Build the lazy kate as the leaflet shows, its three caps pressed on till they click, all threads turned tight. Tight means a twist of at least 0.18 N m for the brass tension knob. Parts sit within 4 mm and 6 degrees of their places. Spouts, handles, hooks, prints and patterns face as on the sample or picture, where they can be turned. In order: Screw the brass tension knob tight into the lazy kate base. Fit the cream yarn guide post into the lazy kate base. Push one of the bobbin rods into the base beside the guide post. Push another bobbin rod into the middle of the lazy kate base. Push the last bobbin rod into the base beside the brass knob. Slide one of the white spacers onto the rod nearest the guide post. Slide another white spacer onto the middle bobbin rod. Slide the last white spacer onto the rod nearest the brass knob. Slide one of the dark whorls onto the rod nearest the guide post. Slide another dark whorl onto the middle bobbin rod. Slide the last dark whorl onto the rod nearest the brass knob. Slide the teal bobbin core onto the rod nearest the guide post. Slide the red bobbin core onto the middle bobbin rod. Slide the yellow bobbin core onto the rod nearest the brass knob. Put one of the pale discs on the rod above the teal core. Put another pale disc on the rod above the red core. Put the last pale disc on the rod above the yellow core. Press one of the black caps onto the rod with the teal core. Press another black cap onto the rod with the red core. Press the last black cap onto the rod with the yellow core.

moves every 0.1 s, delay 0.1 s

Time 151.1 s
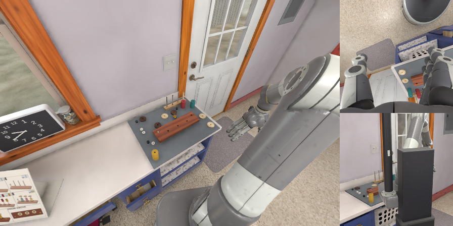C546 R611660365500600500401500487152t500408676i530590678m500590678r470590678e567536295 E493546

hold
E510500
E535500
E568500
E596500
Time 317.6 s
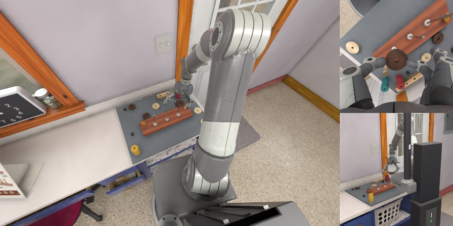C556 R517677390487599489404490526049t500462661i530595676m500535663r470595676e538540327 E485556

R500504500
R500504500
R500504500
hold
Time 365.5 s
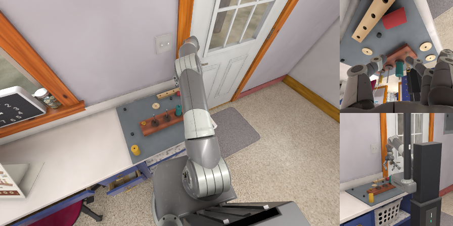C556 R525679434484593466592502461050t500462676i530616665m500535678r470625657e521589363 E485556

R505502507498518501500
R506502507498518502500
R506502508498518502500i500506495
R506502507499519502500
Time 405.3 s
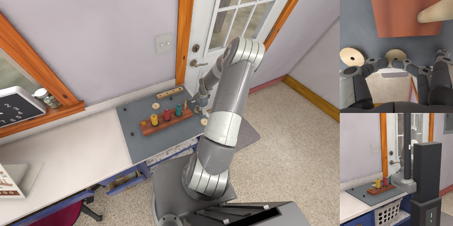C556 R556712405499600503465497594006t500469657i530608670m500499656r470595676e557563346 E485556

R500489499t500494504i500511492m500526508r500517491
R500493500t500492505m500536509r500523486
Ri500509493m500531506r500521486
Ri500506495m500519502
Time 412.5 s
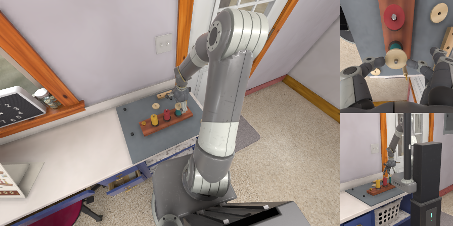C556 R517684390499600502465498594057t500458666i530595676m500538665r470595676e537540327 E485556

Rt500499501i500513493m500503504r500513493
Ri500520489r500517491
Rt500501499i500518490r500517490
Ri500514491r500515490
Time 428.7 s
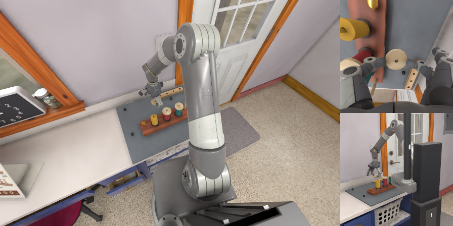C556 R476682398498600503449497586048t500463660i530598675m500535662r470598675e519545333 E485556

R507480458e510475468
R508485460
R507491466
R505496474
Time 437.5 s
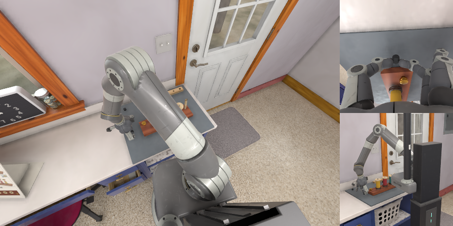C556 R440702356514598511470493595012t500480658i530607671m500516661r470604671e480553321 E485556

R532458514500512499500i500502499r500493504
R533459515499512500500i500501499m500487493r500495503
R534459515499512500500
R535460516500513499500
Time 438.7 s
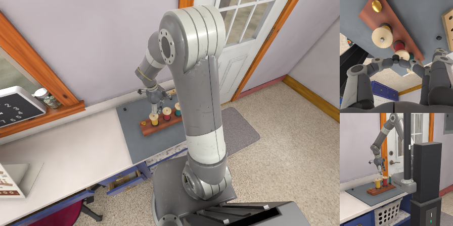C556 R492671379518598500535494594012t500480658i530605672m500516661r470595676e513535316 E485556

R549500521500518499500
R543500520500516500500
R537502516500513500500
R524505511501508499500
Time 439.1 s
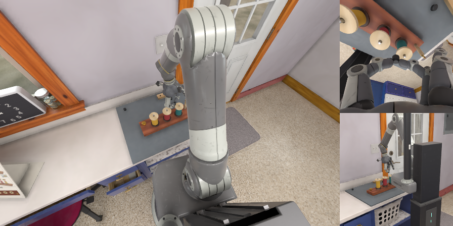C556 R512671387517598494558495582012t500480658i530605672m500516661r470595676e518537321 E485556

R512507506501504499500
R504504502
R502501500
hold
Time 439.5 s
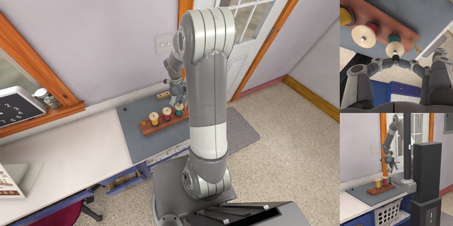C556 R517673390517598494562494578012t500480658i530605672m500516661r470595676e519538323 E485556

hold
hold
R499503500499500501500
R499506500
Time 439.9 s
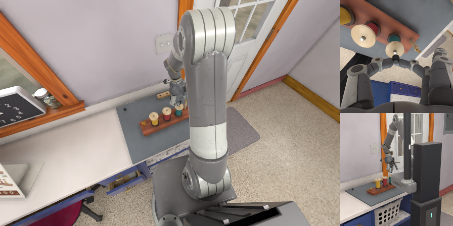C556 R517673390517598494562494578012t500480658i530605672m500516661r470595676e519538323 E485556

R500507500499500501500
R499505500
R499504500
R500504500
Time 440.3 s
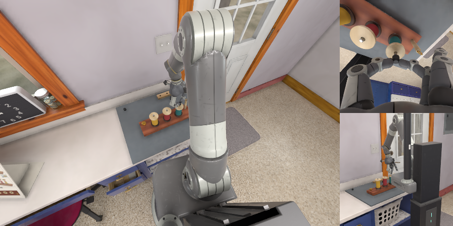C556 R517676390516598493562496578012t500480658i530605672m500516661r470595676e519539325 E485556

R500505500
R500505500
R500504500
R500504500
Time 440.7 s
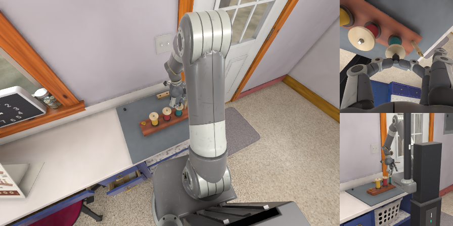C556 R517678390516598493562496578012t500480658i530605672m500516661r470595676e519540326 E485556

hold
hold
hold
R500503500t500513493i500504497m500481488r500502499
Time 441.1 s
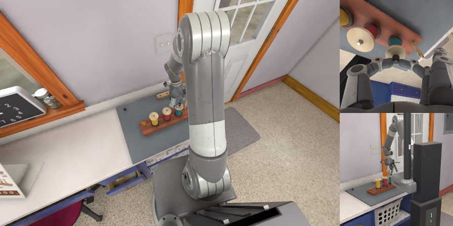C556 R517679390516598493562496578012t500480658i530605672m500516660r470595676e518540326 E485556

R500506500t500518489m500472481
R501507500r500501499
R501509500t500519489i500503498m500471480r500499500
R501512499t500518489
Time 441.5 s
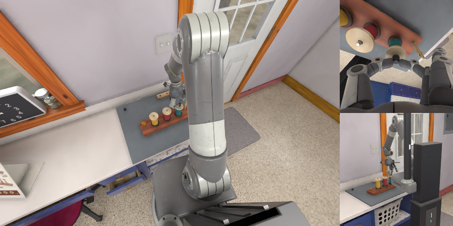C556 R517680391516598493562495578013t500480658i530604673m500517660r470596676e518541328 E485556

R500514499m500471481
hold
hold
hold
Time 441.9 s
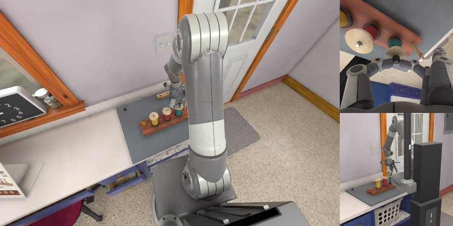C556 R517680391516599494562495578013t500481657i530605672m500517659r470595676e518541328 E485556

R501509499
R501505499
R501503499
R501501499t500514493i500502498m500477487r500499500
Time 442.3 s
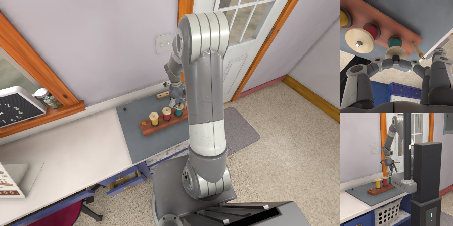C556 R517680390516598493562495578013t500481657i530605672m500517660r470595676e518541327 E485556

Rt500505498i500501499m500491497r500499500
Rt500499500i500501500m500501500r500501500
Rt500498500m500502500r500501500
Rt500496500m500504500
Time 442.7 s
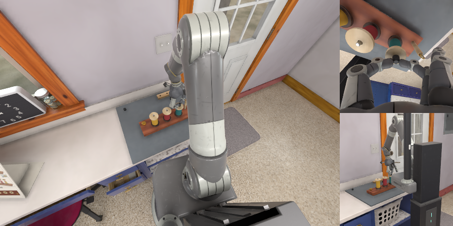C556 R517680390516598493562496578013t500480657i530603673m500517660r470596676e518541327 E485556

Rt500495500m500505500
Rm500505500r500502499
Ri500510493r500514493
Ri500514490r500520489
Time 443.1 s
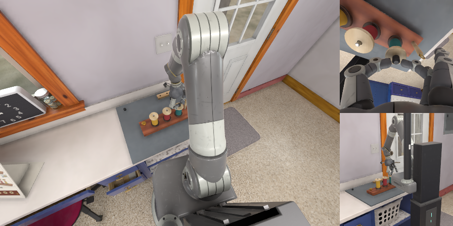C556 R517680390516598493562496578023t500475657i530609670m500522660r470603673e518541327 E485556

Ri500516488r500519488
Ri500512491r500514490
Ri500507494r500510492
Ri500504496r500508493
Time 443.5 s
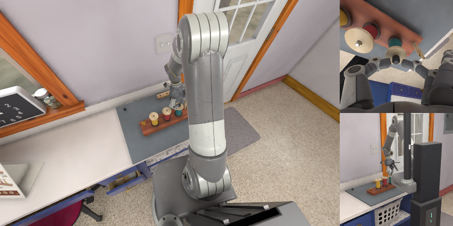C556 R517680390516598493562496578024t500475657i530622659m500523660r470620661e518541327 E485556

hold
Ri500504496
R500498500
R500489500i500505496
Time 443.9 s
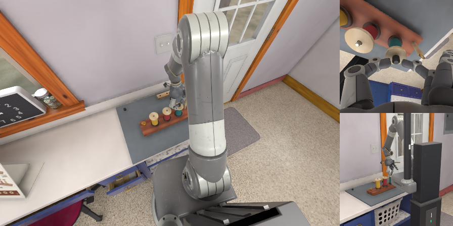C556 R517680390516598493562496578024t500475657i530621661m500523660r470624657e518541327 E485556

R500479501500501500500
R498473506500503501500i500504496
R496475514501506501500i500501498
R493498527502510502500
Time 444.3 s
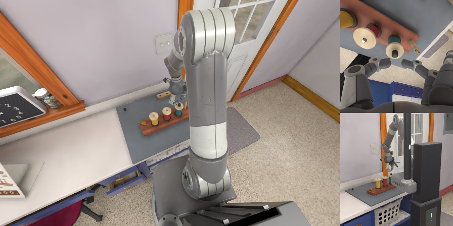C556 R516669393515599493566495575024t500475657i530624657m500523660r470624657e519538323 E485556

R489524536503513502500
R489538540503515502500i500501500
R489539539504515503500i500500501
R489538537504515503500i500500501e496535534
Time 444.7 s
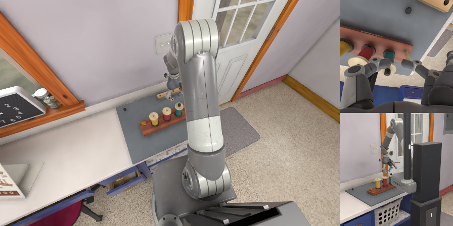C556 R511682409510599494581495559024t500475657i530626656m500523660r470624657e516551338 E485556

R489539537505515502500e495536532
R489540538505514502500
R488539536505514502500
R490535531505513501500i500501499
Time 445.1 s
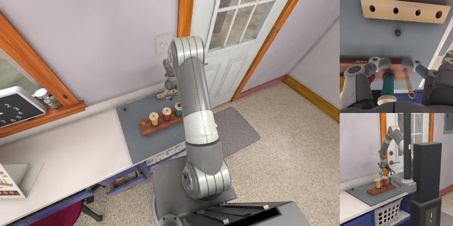C556 R506699426507600498592495539024t500475657i530624658m500523660r470624657e513568351 E485556

R492529527504510501500
R494521520504507501500
R497514512503505500500
R499506505
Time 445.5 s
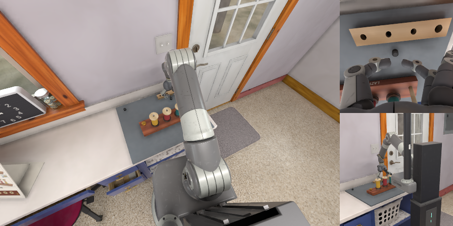C556 R503709435506600501596494527024t500475657i530623658m500523660r470624657e510579357 E485556

hold
R500500500
hold
hold
R500508499
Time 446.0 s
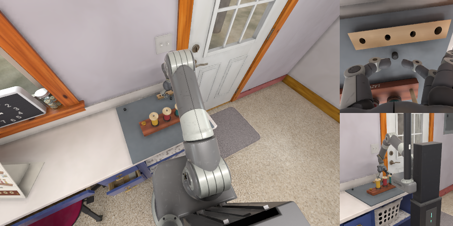C556 R503709435506600502596494527024t500475657i530623658m500523660r470624657e510579357 E485556

R501516499
R501517500
R500512501
R500506500
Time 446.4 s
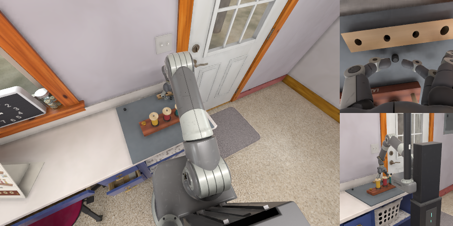C556 R503716435506600501596494527024t500475657i530623658m500523660r470624657e509584359 E485556

hold
hold
Rt500504500m500496500
Rt500505500m500495500
hold
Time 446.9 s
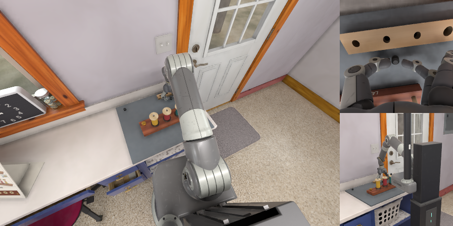C556 R503716435506600502596494527020t500477657i530623658m500520660r470624657e509584359 E485556

Rt500504500m500495500
Rm500495500
Rt500503500m500495500
Rt500499500m500498499
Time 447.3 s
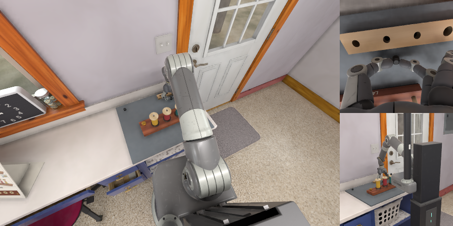C556 R503716435506600502596494527013t500480658i530623658m500516661r470624657e509584359 E485556

Rt500501498i500499501m500496497r500496503
Ri500497502r500495504
Rt500504499i500496503m500495498r500495505
Rt500504499i500496503m500494498r500496504
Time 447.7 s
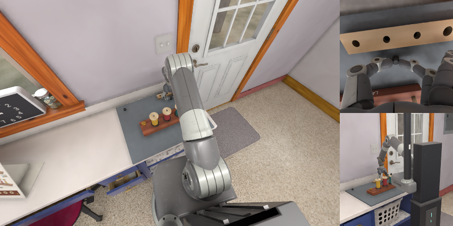C556 R503716435506600502596494527013t500479657i530621660m500516660r470621660e509584359 E485556

Rt500505499i500492506r500493505
Rt500505498i500492506m500492496r500494505
R500499500i500492506m500491496r500493505
R500490499t500506497i500492505m500490495r500492505
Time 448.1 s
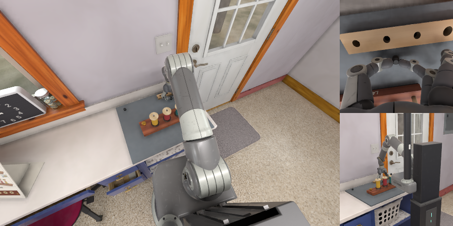C556 R503716435506600502596494527013t500480658i530612667m500516660r470614666e509584359 E485556

R500478497500501500500i500493504r500496503
R499463490500504500500t500507496i500493504m500489494r500495503
R497454482500507500500i500492504m500488494r500493504
R496450479500508500500t500508496i500492504r500495503
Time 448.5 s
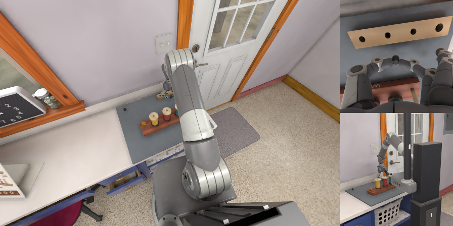C556 R503704432506600502597494523013t500480658i530605671m500516660r470608670e509571352 E485556

R497450477499509500500i500492504r500494503
R497451475499510500500r500494503
R496453472499511500500e501464469
R494461464499514500500i500497501m500487493r500495502e500466467
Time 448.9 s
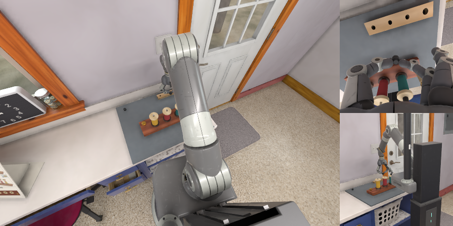C556 R502682421506600502599494509013t500480658i530597675m500516661r470600674e508554339 E485556

R494471458499517500500r500496502e497469465
R493481454499518500500e496474466
R492489452499519500500e497478468
R493496452499519499500
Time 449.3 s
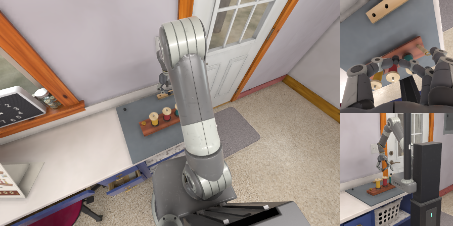C556 R499670403506600500598495483013t500480658i530594676m500516661r470596676e507541323 E485556

R493500453498518499500
R493504458498516500500
R495506465499514500500
R497507476499510500500
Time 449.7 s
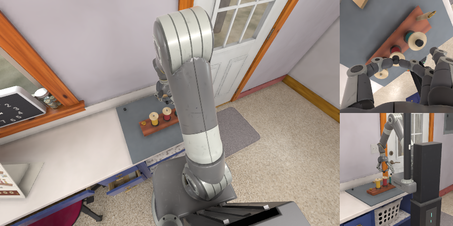C556 R496671382506600498589494456013t500480658i530594676m500516661r470596676e506535313 E485556

R498506485500505500500
R499504493500502500500
hold
R500500500499500500500
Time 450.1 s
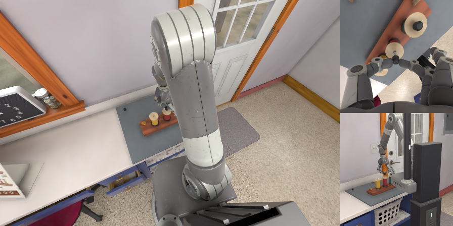C556 R495673378505600498587494451013t500480658i530594676m500516661r470596676e506534311 E485556

hold
hold
R501503502
R502506504
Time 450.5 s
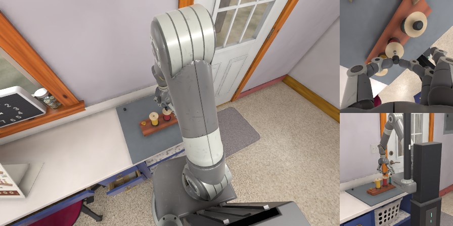C556 R495674378505600497587494451013t500480658i530594676m500516661r470596676e506535312 E485556

R501506505
R500505503
R500504501
R501504500
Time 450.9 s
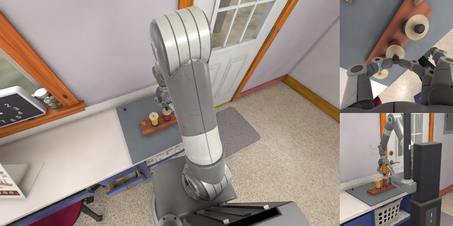C556 R496676379505600497587494451013t500480658i530594676m500516661r470596676e505536314 E485556

R501504500
R500505500
R500505500
R500504500
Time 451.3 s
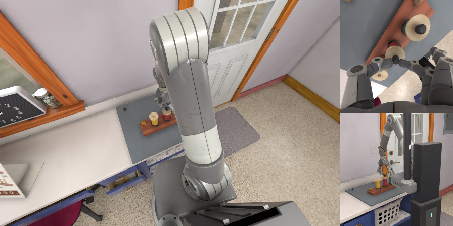C556 R496678379505600497587494451013t500480658i530594676m500516661r470596676e504537315 E485556

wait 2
R500500500
hold
Rt500510495i500502500m500485492
R500503500t500515491i500504499m500476485r500502499
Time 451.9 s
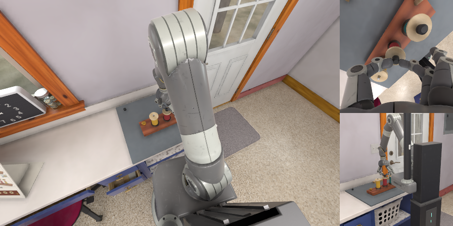C556 R496679379505600497587494451013t500480658i530595676m500516661r470596676e504537316 E485556

R500506500t500518489i500502499m500472481r500501499
R500507500t500519489i500499500m500471481
R500509500r500499500
R501512499i500498501
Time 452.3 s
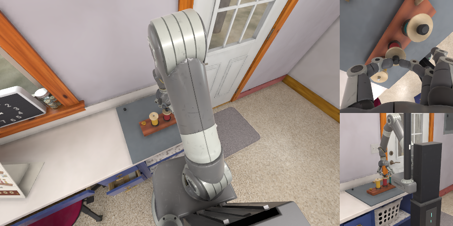C556 R495680380505600497587494451013t500480658i530596675m500516660r470596675e504538317 E485556

R501513499r500498501
hold
R501513499
hold
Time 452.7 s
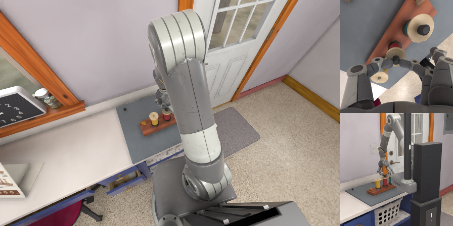C556 R495680380505600498587495451013t500480657i530595676m500517660r470594676e504538317 E485556

hold
R501509498
R501506498
R501503499
R501501499t500514493m500477487
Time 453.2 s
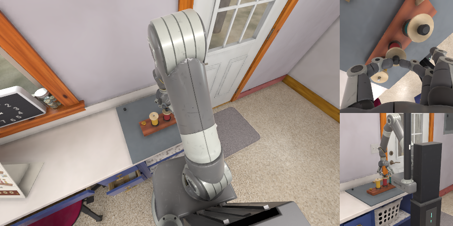C556 R495680380505600497587494451013t500480658i530595676m500517660r470594676e504538316 E485556

Rt500505497m500491496
Rt500499499m500500499
Rt500497499m500502499
Rt500496500m500504500
Rt500495500m500505500
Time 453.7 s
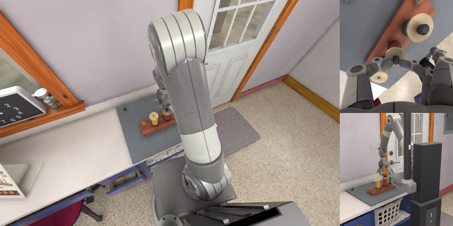C556 R496680379505600497587494451016t500478657i530595676m500518660r470594676e504538316 E485556

Ri500514493m500506500r500514492
Ri500520489m500504500r500520489
Ri500523486r500522487
Rt500500501i500516489r500517488
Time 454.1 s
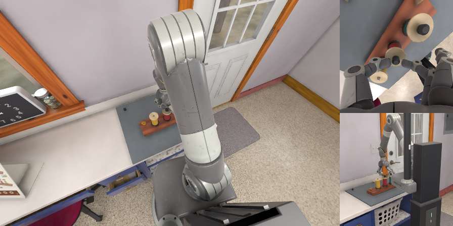C556 R496680379505600497587494451024t500475657i530612667m500523660r470612667e504538316 E485556

Rt500500501i500511491r500512491
Ri500507494
Rr500504496
Rr500501499
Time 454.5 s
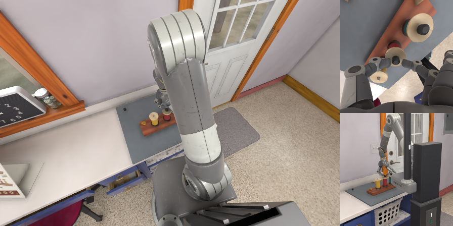C556 R496680379505600497587494451025t500475658i530624658m500523660r470623658e504538316 E485556

hold
R500499500
R500491500r500504496
R500480500
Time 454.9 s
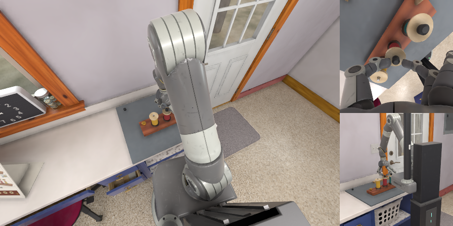C556 R496678379505600497587494451025t500475658i530624657m500523660r470622660e504537315 E485556

R496468501
R489464503r500504496
R474479508r500505496
R459497514500499500500
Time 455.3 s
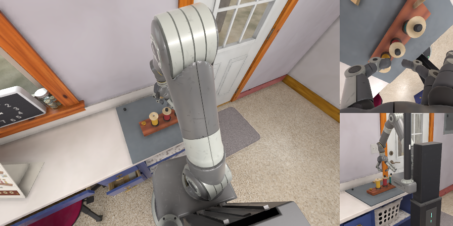C556 R487666382505600497587494451025t500475658i530624657m500523660r470623658e505534310 E485556

R451508516500498499500r500503497
R451509515500498500500
R452509515
R453510516500499501500
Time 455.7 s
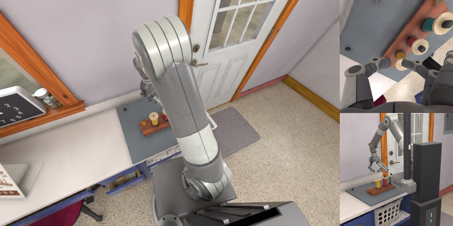C556 R469669388506600497588493453025t500475658i530624657m500523660r470625657e494542316 E485556

R452512515500498500500e478522517
R453514515
R456518515501499501500
R458523514501498501500
